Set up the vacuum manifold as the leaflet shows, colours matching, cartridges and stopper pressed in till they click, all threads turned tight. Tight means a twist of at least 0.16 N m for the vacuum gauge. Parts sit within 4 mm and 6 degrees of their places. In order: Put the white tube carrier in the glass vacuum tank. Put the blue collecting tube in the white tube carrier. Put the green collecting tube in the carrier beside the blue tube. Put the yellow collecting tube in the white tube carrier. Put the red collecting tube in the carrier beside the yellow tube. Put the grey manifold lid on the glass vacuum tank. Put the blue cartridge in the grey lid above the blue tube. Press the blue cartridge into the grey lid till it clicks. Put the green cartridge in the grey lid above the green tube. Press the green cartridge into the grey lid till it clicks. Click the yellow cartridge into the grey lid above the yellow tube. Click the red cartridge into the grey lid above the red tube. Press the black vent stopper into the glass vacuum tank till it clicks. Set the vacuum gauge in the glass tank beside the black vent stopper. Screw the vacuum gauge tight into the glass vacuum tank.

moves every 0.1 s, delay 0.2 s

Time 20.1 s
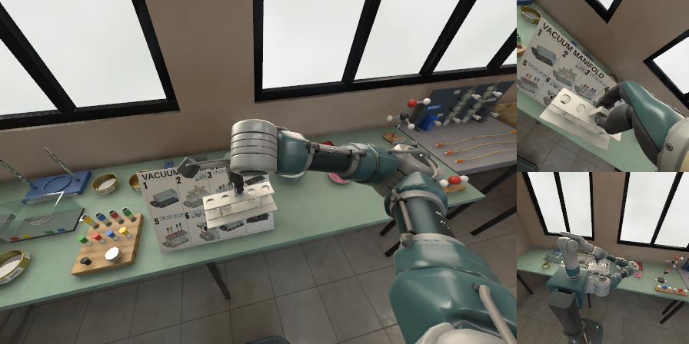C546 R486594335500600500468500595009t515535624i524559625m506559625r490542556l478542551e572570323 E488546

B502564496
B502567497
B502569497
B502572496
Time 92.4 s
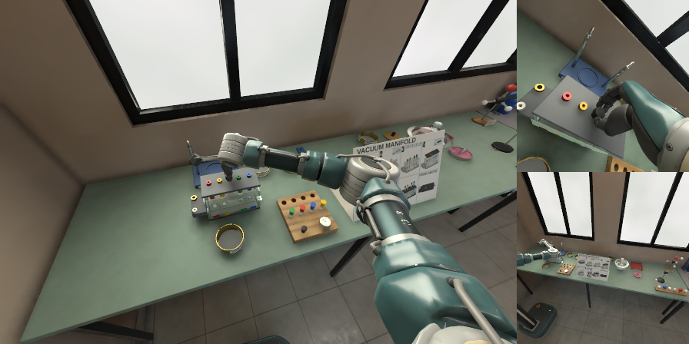C546 R472627376500600501472499596017t516530624i524563626m506561625r490543556l478542551e559579325 E488546

Rt502520493i497487495m500492496
hold
hold
R499501498t502523492i498486495m500491496
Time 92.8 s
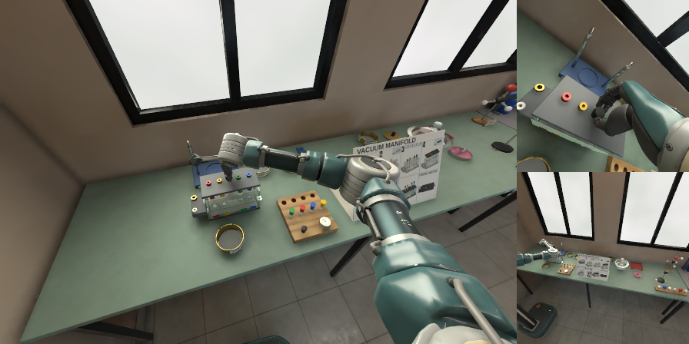C546 R472627376500600501472499596017t515530624i524563626m506561625r490543556l478542551e559579325 E488546

R499504498t502526490i497485494m499489495
R499507498t502527490i497484494
R500507499t503526490
R500507499t503527490m500489495
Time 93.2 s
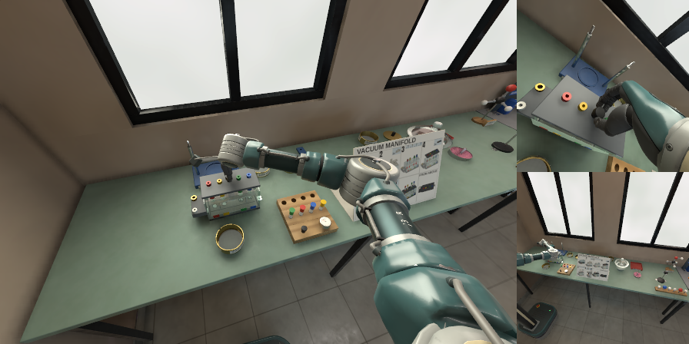C546 R472628376500600501472499596017t515530624i524563625m506561625r490543556l478542551e559579325 E488546

R500507499
R499507498
R499506498t503526490
R499503499500499500500
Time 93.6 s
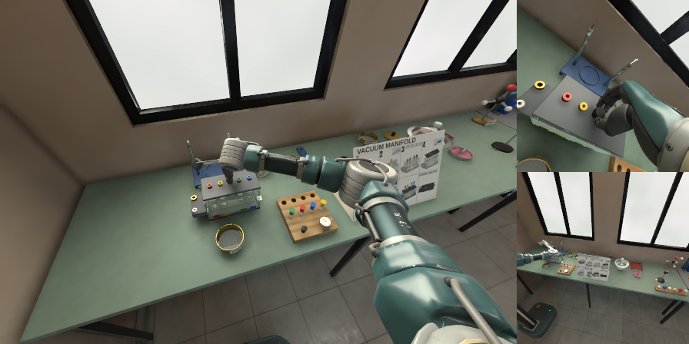C546 R472632376500600501472499596016t515530624i524563625m506561625r490543556l478542551e559581324 E488546

R500501499
R500499499500500500500
hold
R500500499t502519494i498488496m500492497
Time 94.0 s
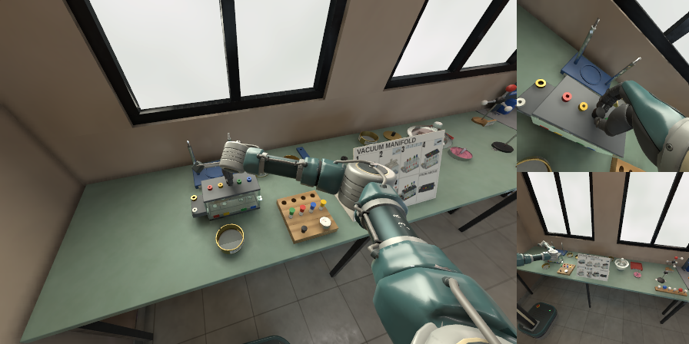C546 R472633376500600501471499596016t515530624i524563625m506561625r490543556l478542551e559582324 E488546

R500499499t501507498i499496499m500497499
R500498499t500499500i500501500m500501500
Rt500499500i500501500
Rt500499500i500502500m500502500
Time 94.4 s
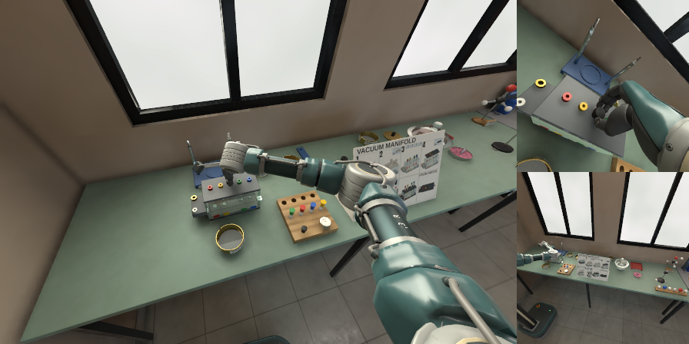C546 R472633376500600501471499596018t515529624i524564626m506562625r490543556l478542551e559582324 E488546

Rt500499500i500502500m500503500
Rt500495500i500505500m500506500r500499501l500499501
Rt500494500i500506500m500507500r500499502l500500503
Ri500504500r500498506l501498505
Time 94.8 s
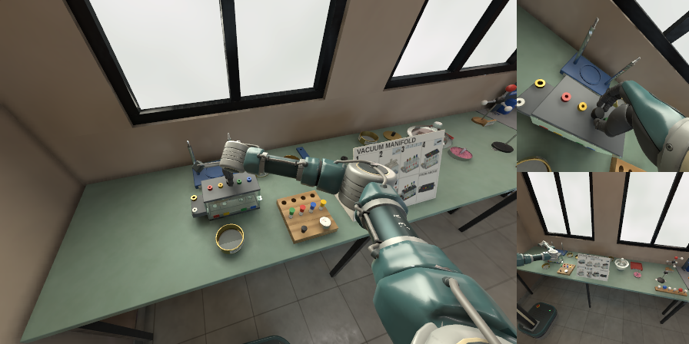C546 R472633376500600501471499596023t515527624i524566626m506565625r490543556l478542551e559582324 E488546

Rt500498500m501503500r500499504l500499503
R499494498r500497504l501498505
R499482498r500498504
R505471497503500501500t500501500l501499503
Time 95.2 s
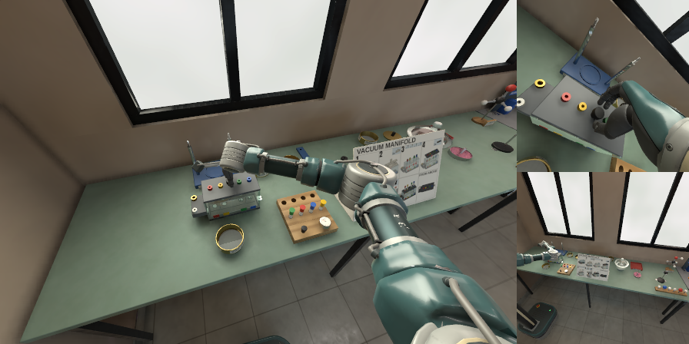C546 R472633376500600501471499596034t515522624i524571626m506571625r490541561l478540555e559581324 E488546

R517469495507500503500l500500502
R531476491512500505500i500499500m500499500r500501501e542493488
R542487490515500506500r500501501
R548496488516500505500t500501500r500501501
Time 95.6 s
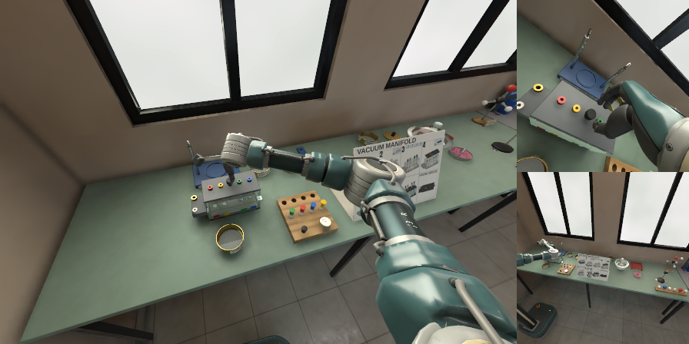C546 R477623375497600507472492596033t515523624i524571626m507571625r490539564l478539559e569578322 E488546

R551503487514500503500r500501501
R552506487511500501500t500502500i500499500m500499500
R553508489506500499500t500501500r500500501e545492465
R553509489503500497500e540485467
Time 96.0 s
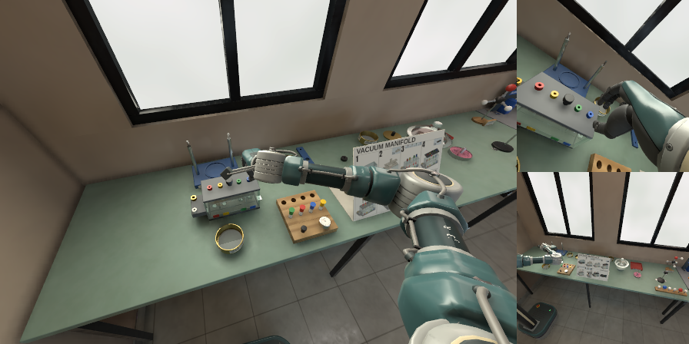C546 R496621372490596528473471592031t515524624i524570626m506570625r490540565l478539560e590579309 E488546

R552511490500501496500
R551513489498501496500
R551513491494500496500
R551515491490500496500
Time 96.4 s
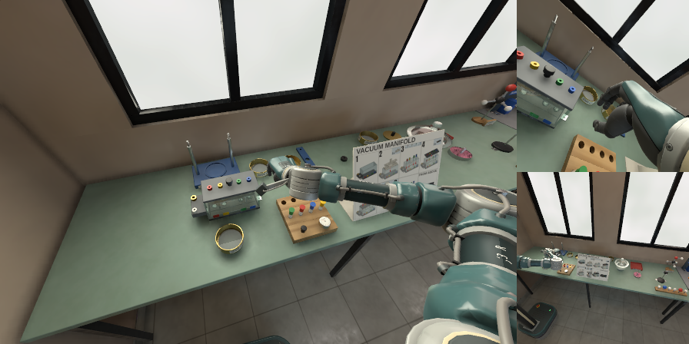C546 R517625368494595531472468591030t515524624i524569626m506569625r490540566l478539560e605573296 E488546

R550517492486500496500
R547522493484500497500
R542527495484500499500
R533530496487500500500
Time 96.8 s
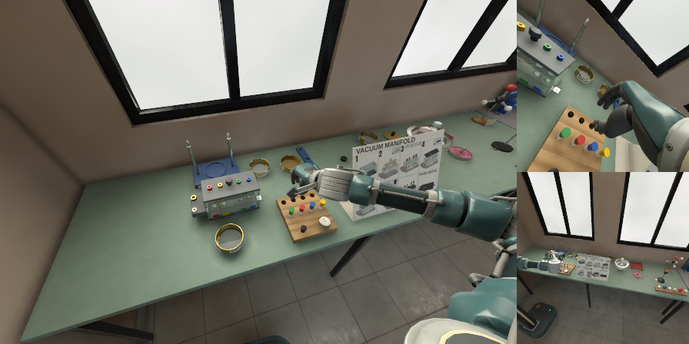C546 R539632365500599516470484594030t515524624i524569626m506569625r490540566l478539560e613567286 E488546

R519528496492500500500
R507519497
R500509498
hold
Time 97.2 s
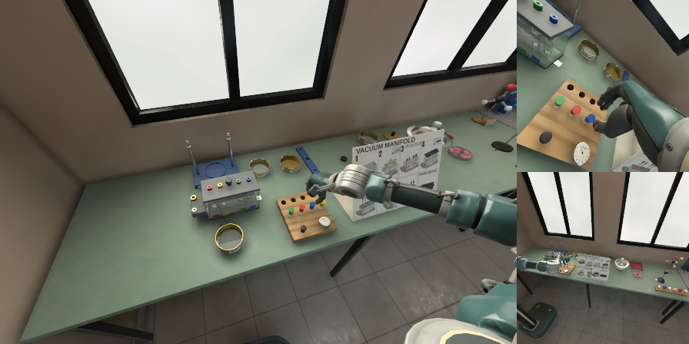C546 R550644363500600500470500595030t515524624i524569626m506569625r490540566l478539560e613567284 E488546

hold
hold
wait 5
R500507499499500500500
R500514499t500503500i500497500m500498500
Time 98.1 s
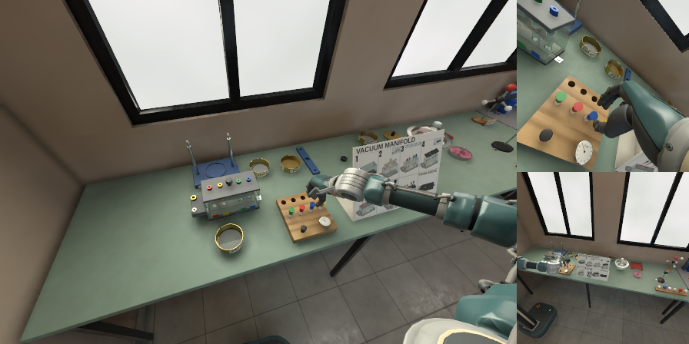C546 R550646363500600500470500596030t515524624i524569626m506569625r490540566l478539560e613567285 E488546

R500519499t500504499i500497499m500499500
R499518499t501510498i499494499m500496499r500500498l501500498
R499516498t500503500i500497500m500496500r499500500l501500500e497504504
R499513498t500503500i500498500m500498500r500500499e497501505
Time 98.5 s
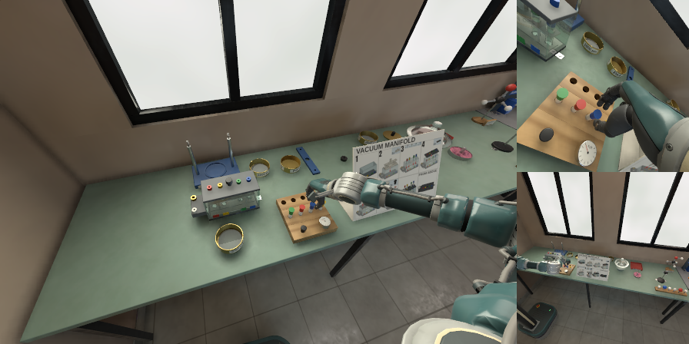C546 R551652363500600499470501595023t515529624i524566625m506568625r490540566l478539559e612570286 E488546

R499508499t501509498i500495499m500495499r500501498l500500498e499501502
R499503499t502519494i499490497m499491497r500500497
Rt500498501i500499501m500499501r500500501l500500501
R500499499i500501500m500502501
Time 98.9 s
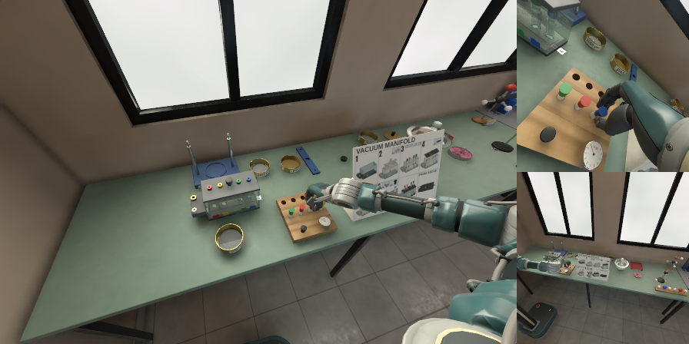C546 R550656363500600499470501595010t516537622i524562625m506562624r490541564l479539557e611570287 E488546

Rt500503499i499497499m500499499r500500501l500500501
Rt501516495i499491497m500492497r500500497l500500497
Rt502521492i499490497m500489496r500500497l501500497
Rr500500497
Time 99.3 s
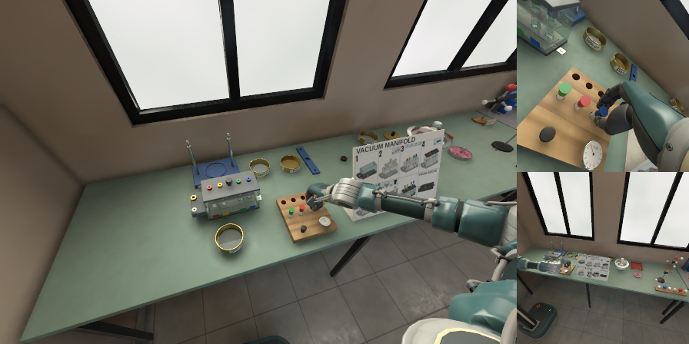C546 R551656363500600499470501595010t515536623i523560624m506561624r490540564l478539558e611570287 E488546

Ri498491497r500500497l501501498
Rt501514495i498492497m499493497l501501498
R499497499t501510497i498494498m499494498r500500497l500500498
R499485499r500501497l500500498
R498471499501500501500l500500498
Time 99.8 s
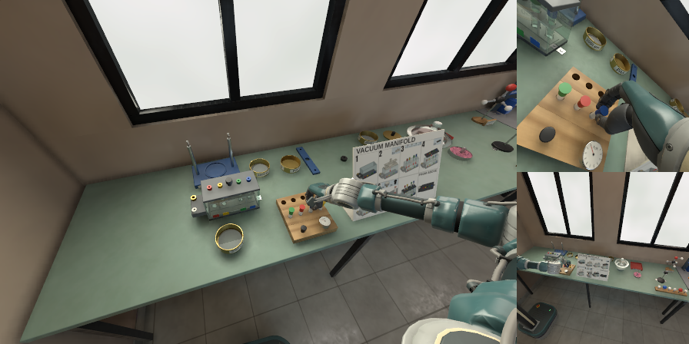C546 R551656363500600499470501595008t516537623i524560624m506560624r490540560l479540555e611570287 E488546

R492457500503500501500t501512496m500495498r500501498l500501498
R485450502506500500500
R473451505511500499500r499501498l500501499
R463457508514500500500
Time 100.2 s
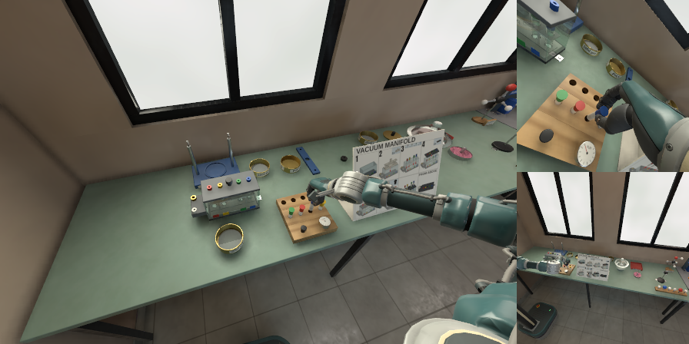C546 R549643363499600502470498595008t516536623i523560624m506560624r490541558l479540552e613566285 E488546

R456463511514500501500t501513496i499493498m500494498l500501499
R453467512512500502500r500502499
R451470513508500503500e481507528
R450471514504500503500m500494497e474505534
